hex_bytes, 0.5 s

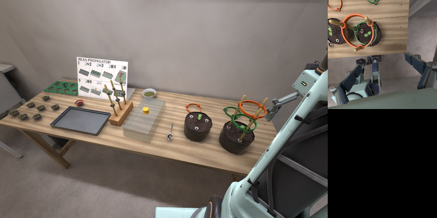R 452 369 335, 0 100 0, 100 0 -2, 138. Base. Camera 690, 0 69 73, 100 0 0

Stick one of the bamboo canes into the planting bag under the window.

81358F8638088137F35B0800800800
